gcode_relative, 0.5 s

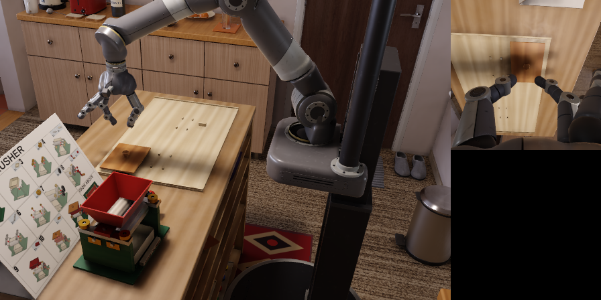R 656 68 175, 0 0 -100, 100 3 0, 35, tips 0 -31 176, 30 125 157, 0 28 178, -30 123 159. Base. Camera 37 1229 877, 19 -82 -53, -97 -25 4

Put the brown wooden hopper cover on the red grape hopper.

G91 G1 X6.5 Y-13.5 Z-73.1 A-0.2 B0.2 C1.1 S35.3
